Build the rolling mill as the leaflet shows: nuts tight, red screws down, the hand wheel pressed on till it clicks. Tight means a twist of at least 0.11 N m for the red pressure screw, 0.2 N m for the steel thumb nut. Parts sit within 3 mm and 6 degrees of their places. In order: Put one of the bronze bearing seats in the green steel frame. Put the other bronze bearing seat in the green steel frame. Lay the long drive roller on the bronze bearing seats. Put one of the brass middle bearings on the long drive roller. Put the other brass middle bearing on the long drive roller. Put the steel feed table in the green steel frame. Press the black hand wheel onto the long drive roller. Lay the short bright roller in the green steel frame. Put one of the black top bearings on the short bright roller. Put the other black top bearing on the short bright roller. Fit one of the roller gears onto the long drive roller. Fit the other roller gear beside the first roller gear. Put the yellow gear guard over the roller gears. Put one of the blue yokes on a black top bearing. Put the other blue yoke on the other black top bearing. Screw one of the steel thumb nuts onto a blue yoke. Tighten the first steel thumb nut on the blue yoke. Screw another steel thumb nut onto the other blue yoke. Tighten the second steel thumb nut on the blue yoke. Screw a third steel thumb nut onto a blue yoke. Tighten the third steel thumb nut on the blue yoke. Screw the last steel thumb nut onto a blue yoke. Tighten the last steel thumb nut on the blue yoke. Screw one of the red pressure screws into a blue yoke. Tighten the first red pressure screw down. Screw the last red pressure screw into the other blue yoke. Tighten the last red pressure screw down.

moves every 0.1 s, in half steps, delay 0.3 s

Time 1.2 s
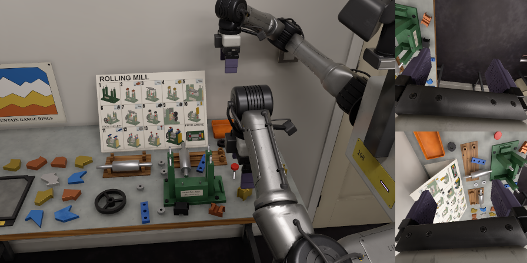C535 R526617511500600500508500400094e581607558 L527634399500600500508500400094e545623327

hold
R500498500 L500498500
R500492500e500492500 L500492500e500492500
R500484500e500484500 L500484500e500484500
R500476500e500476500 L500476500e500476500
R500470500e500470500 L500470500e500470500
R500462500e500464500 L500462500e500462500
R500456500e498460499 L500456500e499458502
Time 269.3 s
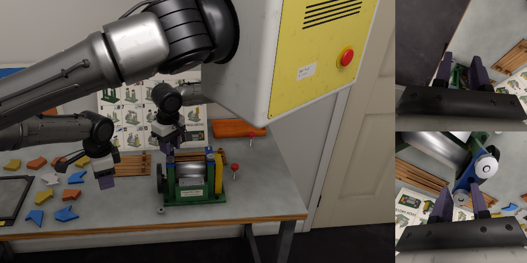C535 R478666462500600501439500421032e552625496 L437664422500600500462500592031e404574361

R499500502500398500500
R500500500500400500500
R498500499500398500500
R498498499498398499500
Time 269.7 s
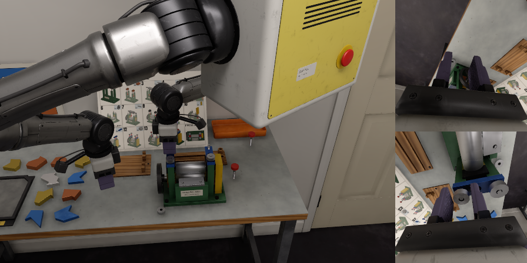C535 R478665463500600501513501401032e547616506 L437664422500600500462500592031e404574361

R500498500498398499500e473456526
R500500500500398500500
R500500500500398500500
R500500500500398500500
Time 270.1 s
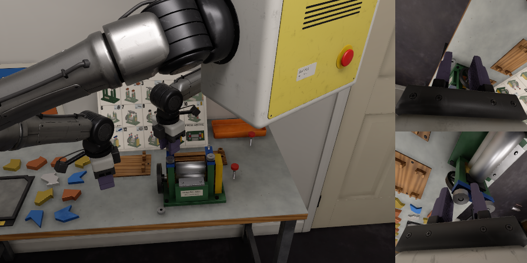C535 R478666462500600500579500439032e542608511 L437664422500600500462500592031e404574361

R499500502500398500500
R500498500500398500500
R500498500500398500500
R500500500498398499500
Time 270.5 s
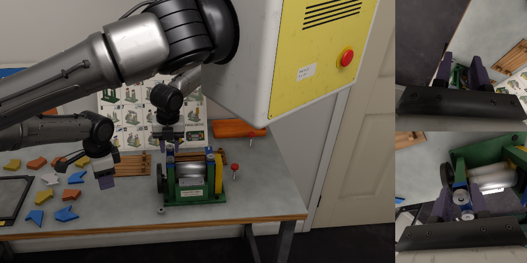C535 R478666462500600501599500512032e536599516 L437664422500600500462500592031e404574361

R500500500498398499500e475458504
R498498499500398500500
R499498502500398500500
R500500500500398500500
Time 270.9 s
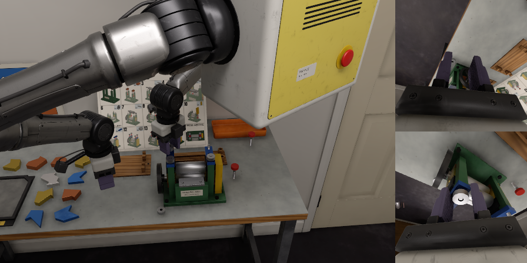C535 R478666462500600500562500579032e531591517 L437664422500600500462500592031e404574361

R500500500499420502500
R500500500500462500500
hold
hold
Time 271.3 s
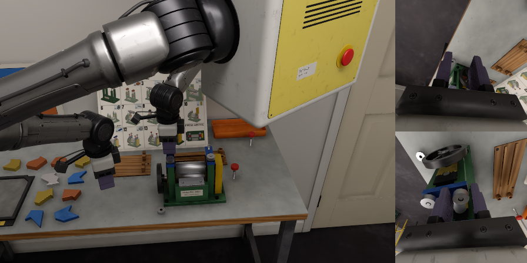C535 R478666462500600500490500600032e526582517 L437664422500600500462500592031e404574361

hold
R500500500500502500468
hold
hold
hold
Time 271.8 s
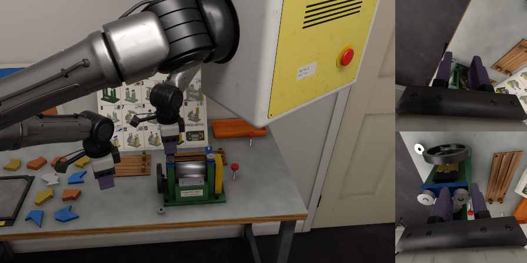C535 R478666462500600500481500598032e525581517 L437664422500600500462500592031e404574361

hold
hold
R500500500500522500500
R500500500500564500500
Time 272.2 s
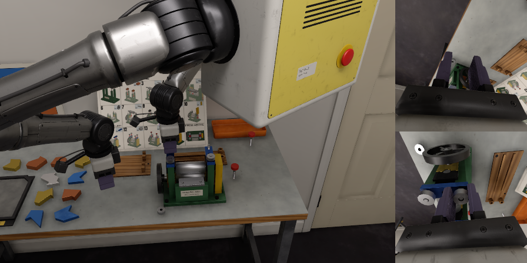C535 R478666462500600500481500598024e525581517 L437664422500600500462500592031e404574361

R500500500500594500500
R500500500500602500500
R500500500500602500500e521532500
R500500500499602502500
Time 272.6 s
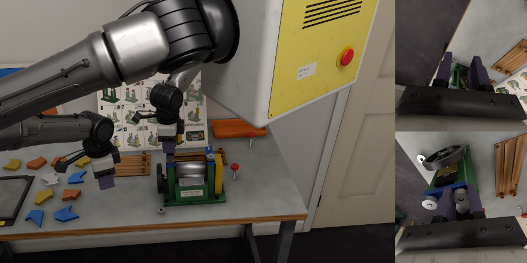C535 R478666462500600500514500599023e526583517 L437664422500600500462500592031e404574361

R500500500500602500500
R500500500500602500500
R500500500500602500500
R500500500500602500500
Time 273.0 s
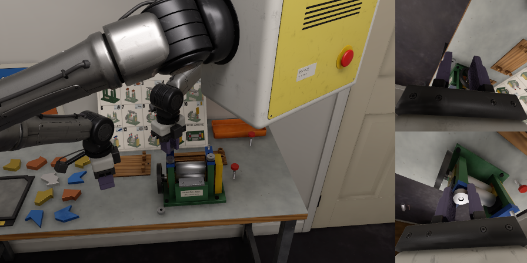C535 R478666462500600500580500561023e531591517 L437664422500600500462500592031e404574361

R500500500500602500500
R500500500500604500500
R500500500499602502500e523536484
R500500500499602502500
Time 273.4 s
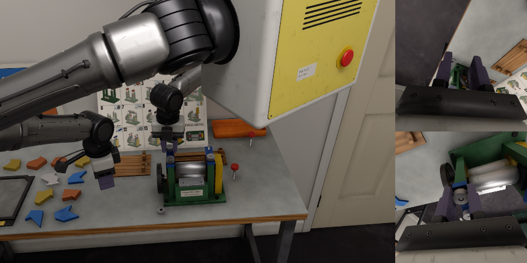C535 R478666462500600501599500487023e537599515 L437664422500600500462500592031e404574361

R500500500500602500500
R500500500500604500500
R500500500500604500500
R500500500500602500500e523536469
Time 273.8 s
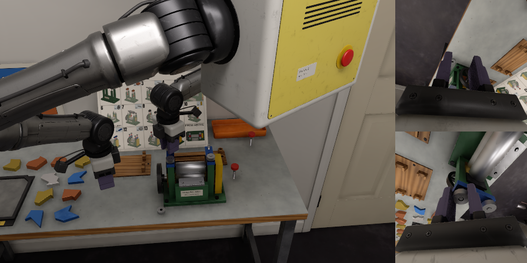C535 R478666462500600501561501421023e542608511 L437664422500600500462500592031e404574361

R500500500500602500500
R500502500500602500500
R500500500500602500500
R500500500499602502500e520534458
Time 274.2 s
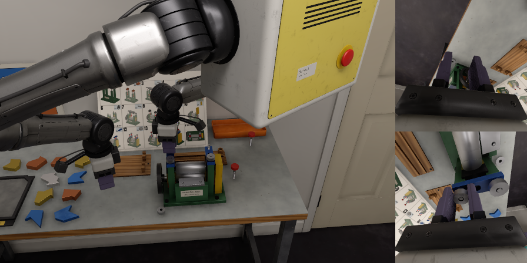C535 R478666462500600501486501401023e548617505 L437664422500600500462500592031e404574361

R500500500499602502500
R500502500500602500500
R500502500500602500500
R500502500500602500500e515528446
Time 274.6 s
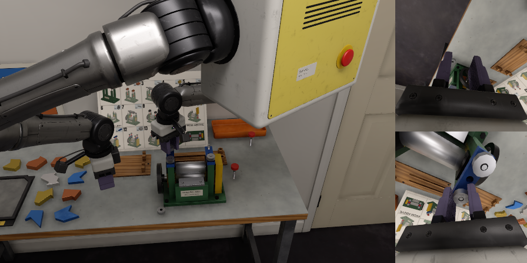C535 R478666462500600500427500432023e552625496 L437664422500600500462500592031e404574361

R500502500500602500500
R500502500500602500500
R500502500500602500500e510518434
R500502500500602500500
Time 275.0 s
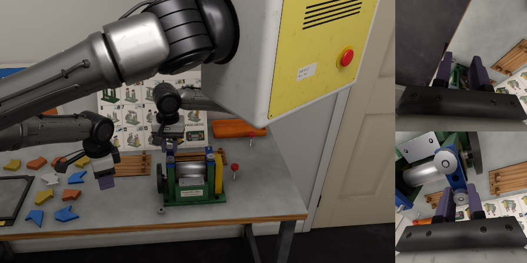C535 R478666462500600500400500504023e556632484 L437664422500600500462500592031e404574361

R500502500500602500500
R501500498500602500500
R501502498500578500500e500506449
R501502498500536500500
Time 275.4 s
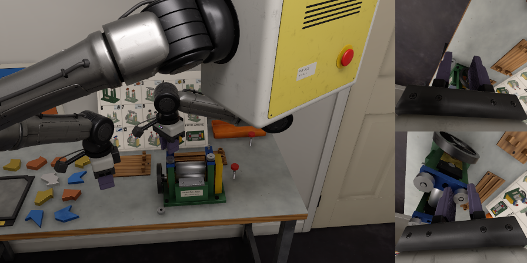C535 R478666462500600500439500580023e558636469 L437664422500600500462500592031e404574361

hold
R501502498500500500500
hold
R501502498500498500515
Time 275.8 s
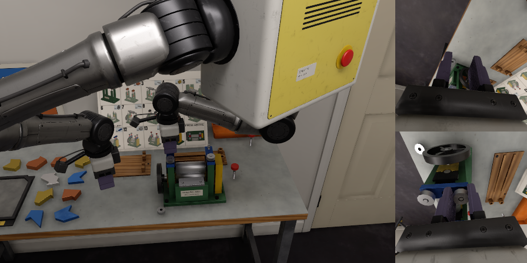C535 R478666462500600500481500598023e558637458 L437664422500600500462500592031e404574361

R501502498500498500509
hold
hold
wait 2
R498498499500476500500
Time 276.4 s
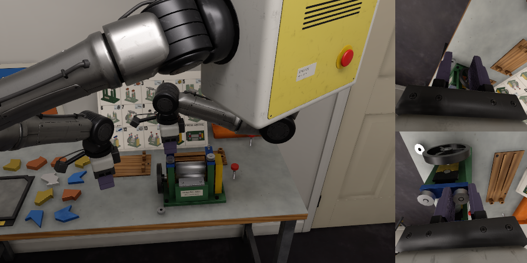C535 R478666462500600500482500598030e558637458 L437664422500600500462500592031e404574361

R500498500500434500500
R499500502500406500500e501492570
R499500502499398502500
R499500502500398500500
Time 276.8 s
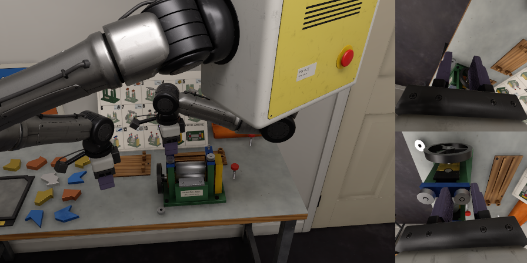C535 R478666462500600500467500595032e558637459 L437664422500600500462500592031e404574361

R500500500500398500500e493480572
R500500500498398499500
R501500503498398499500
R500500500498398499500
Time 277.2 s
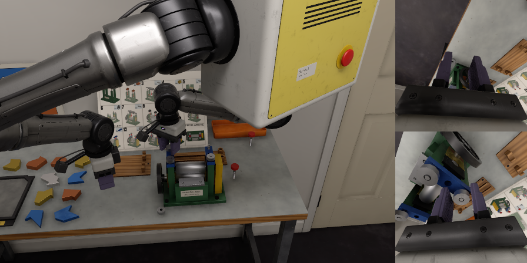C535 R478666462500600501416499554032e558635473 L437664422500600500462500592031e404574361

R500498500500398500500e484468563
R501500503500398500500
R499500502498398499500
R500500500498398499500
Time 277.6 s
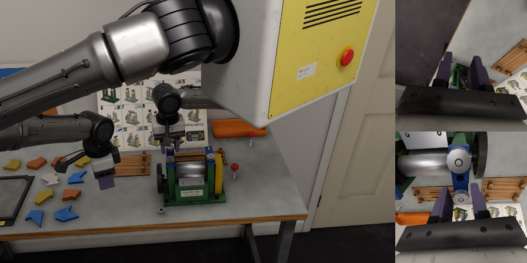C535 R478666462500600500405500469032e555630488 L437664422500600500462500592031e404574361

R500498500499398502500
R500498500499398502500e477460544
R500500500500398500500
R499500502500398500500
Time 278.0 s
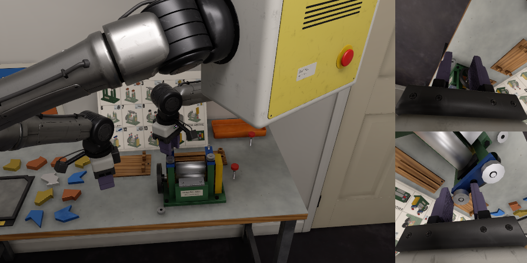C535 R478666462500600501447500415032e551622499 L437664422500600500462500592031e404574361

R500500500498398499500
R500498500500398500500
R498498499500398500500
R498500499500396500500
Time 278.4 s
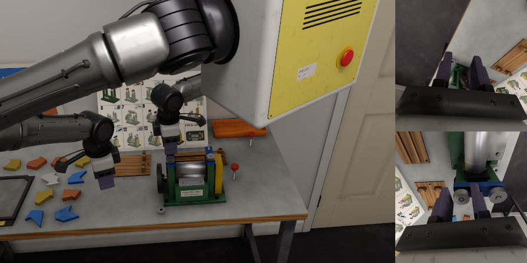C535 R478666462499600500531500405032e546614508 L437664422500600500462500592031e404574361

R500500500500396500500e472454521
R500500500500398500500
R500498500500398500500
R500500500500398500500
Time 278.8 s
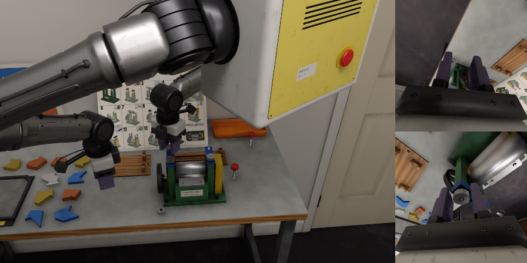C535 R478666462499600500585501447032e541605513 L437664422500600500462500592031e404574361

R500500500500398500500
R500500500500398500500
R500498500500398500500
R500498500500398500500
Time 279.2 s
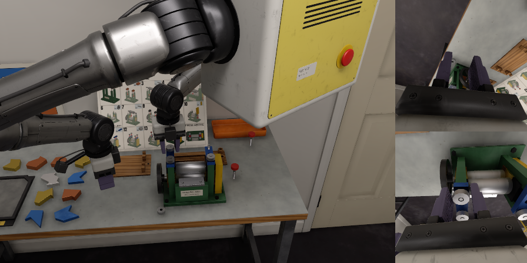C535 R478666462499600500595501532032e535596516 L437664422500600500462500592031e404574361

R500500500500398500500
R500500500500398500500
R500498500500398500500e473460498
R498498499500420500500
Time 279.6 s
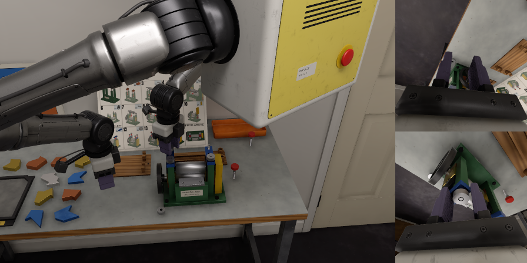C535 R478666462499600500545500589032e530588517 L437664422500600500462500592031e404574361

R500500500500462500500
hold
R500500500
hold
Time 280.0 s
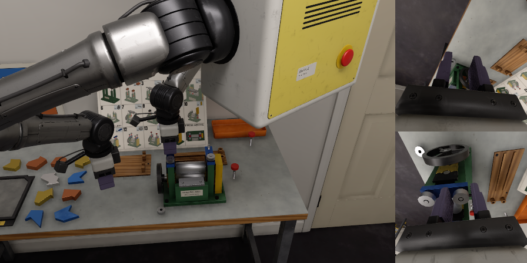C535 R478666462499600500485500599032e524580517 L437664422500600500462500592031e404574361

hold
R500500500500500500468
hold
hold
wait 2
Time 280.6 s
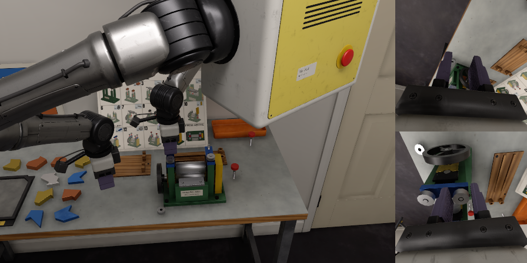C535 R478666462500600500481500598032e524580517 L437664422500600500462500592031e404574361

hold
R500500500500508500500
R500500500500544500500
R500500500500582500500
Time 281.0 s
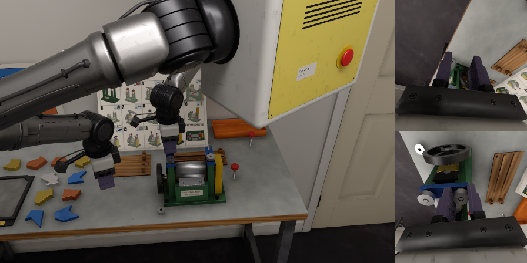C535 R478666462499600500481500598024e524580517 L437664422500600500462500592031e404574361

R500500500500598500500
R500500500500602500500
R500500500500602500500
R500500500500604500500
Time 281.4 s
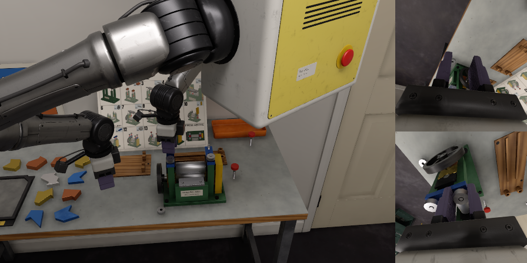C535 R478666462499600500523500597023e526584517 L437664422500600500462500592031e404574361

R500500500498604499500e523534497
R500500500500602500500
R500500500500602500500
R500500500500604500500
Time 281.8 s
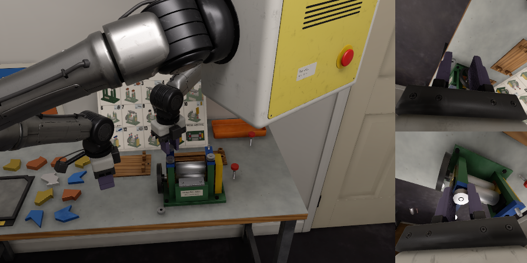C535 R478666462500600500585500552023e532592517 L437664422500600500462500592031e404574361

R500500500500602500500
R500500500500602500500
R500500500500602500500
R500500500500602500500
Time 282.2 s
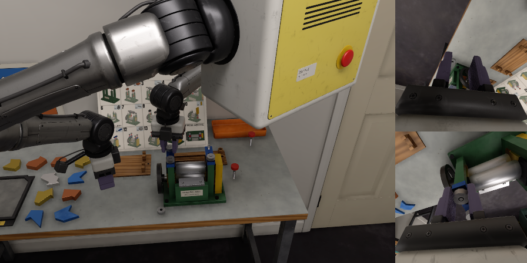C535 R478666462500600501597500477023e537600515 L437664422500600500462500592031e404574361

R500500500500602500500e525536477
R500500500499602502500
R500500500499602502500
R500500500500604500500
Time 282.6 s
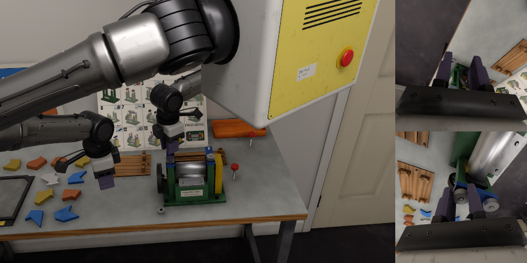C535 R478666462500600501553501415023e543609511 L437664422500600500462500592031e404574361

R500500500500602500500e520536465
R500500500500602500500
R500500500500602500500
R500500500500602500500
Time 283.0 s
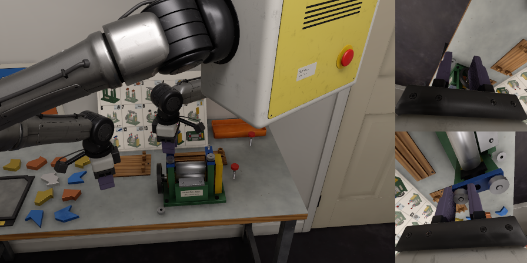C535 R478666462500600500477500403023e548618504 L437664422500600500462500592031e404574361

R500500500500602500500e517532454
R500500500500602500500
R500502500500602500500
R500502500500602500500
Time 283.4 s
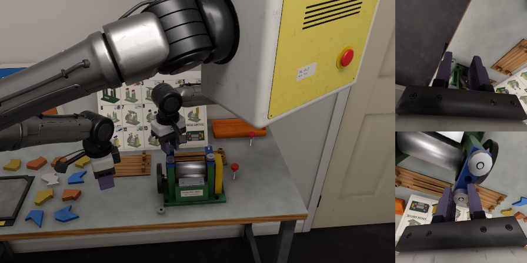C535 R478666462500600500415500448023e553626495 L437664422500600500462500592031e404574361

R500502500500602500500e513522443
R500502500500602500500
R500502500500602500500
R500502500500602500500e507516432
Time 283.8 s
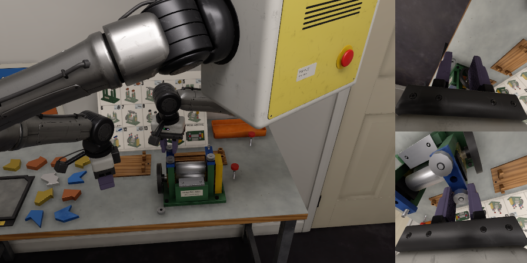C535 R478666462500600500403500523023e556632482 L437664422500600500462500592031e404574361

R500500500500602500500
R501500498500594500500
R501502498500558500500
R501502498500520500500
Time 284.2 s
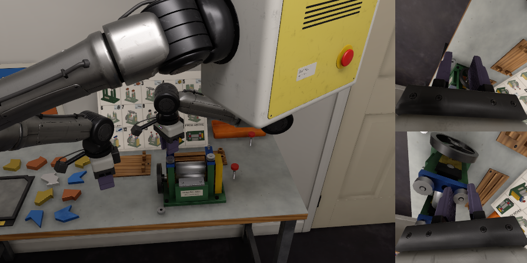C535 R478666462500600500448500585023e558636468 L437664422500600500462500592031e404574361

hold
R501502498500502500500
hold
R501502498500500500515
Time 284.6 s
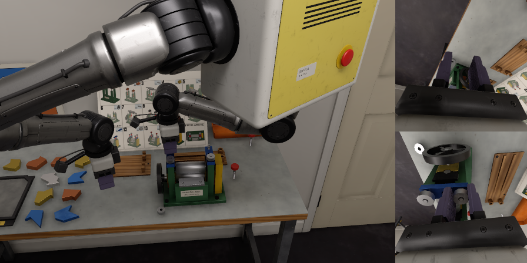C535 R478666462500600500480500598024e558637458 L437664422500600500462500592031e404574361

R501502498500500500509
hold
hold
hold
hold
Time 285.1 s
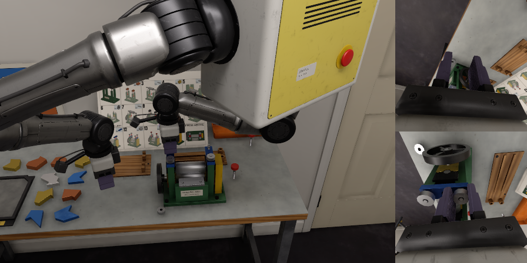C535 R478666462500600500481500598024e558637458 L436664422500600500462500592031e404574361

R498498499500492500500
R498498499500456500500
R500500500500418500500
R501500503500400500500
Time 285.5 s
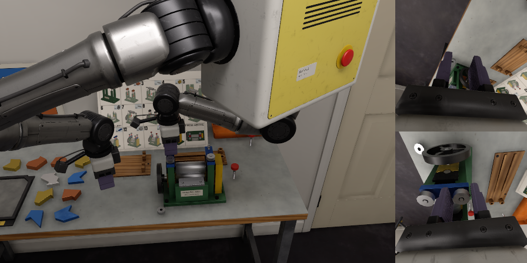C535 R478666462500600500481500598033e558637458 L437664422500600500462500592031e404574361

R499500502497398501500
R499500502497398501500e494484573
R500500500500398500500
R500498500500398500500
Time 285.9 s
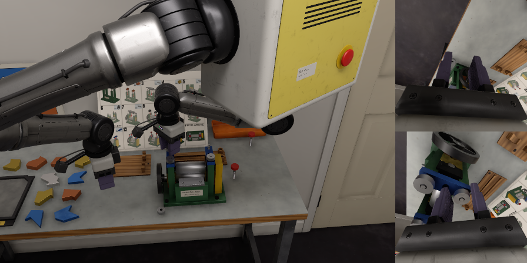C535 R478666462500600500427500569033e558636467 L437664422500600500462500592031e404574361

R500500500500406500500e488474560
R501500503500442500500
hold
R499500497498498499500
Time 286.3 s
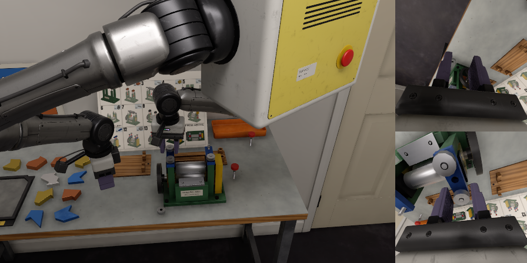C535 R478666462500600500400500498033e556632482 L437664422500600500462500592031e404574361

hold
R500500500500500500468
hold
hold
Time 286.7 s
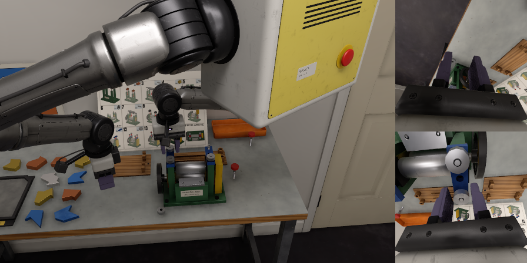C535 R478666462500600500402500481033e555630487 L437664422500600500462500592031e404574361

hold
hold
hold
hold
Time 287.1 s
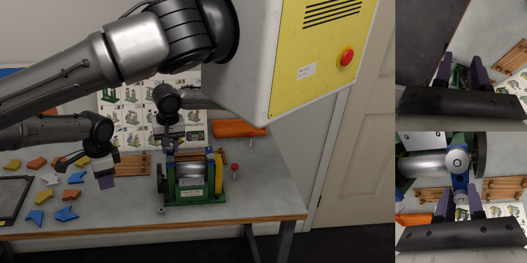C535 R478666462500600500402500481024e555630487 L437664422500600500462500592031e404574361

hold
R500500500500536500500
R500500500500564500500
R500500500500548500500
R502500501500518500500
hold
R502500501500502500500
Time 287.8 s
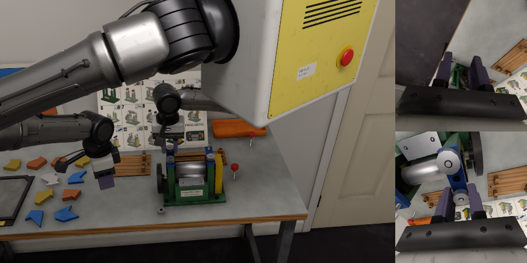C535 R478666462500600500400500504026e556632483 L437664422500600500462500592031e404574361

R502500501500502500514
R502500501500500500506
hold
hold
hold
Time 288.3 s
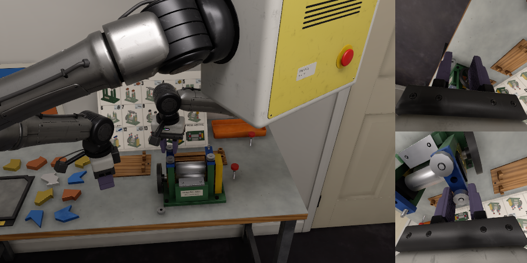C535 R478666462500600500401500512025e557633481 L436664422500600500462500592031e404574361

hold
hold
hold
R498484499 L510508503503492499508
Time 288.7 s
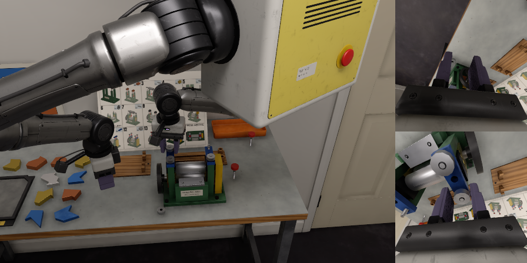C535 R478666462500600500401500512031e557633481 L437664422500600500462500592031e404574361

R501466503 L524516507505480499500
R514452515500494500500 L542530511508466498500
R533450531500486500500e520492542 L557540517510454494500
R558472555500476500500e550492561 L571550521513442494500e518560524
R580498574501468498500e579492571 L579556523515432490500e526572522
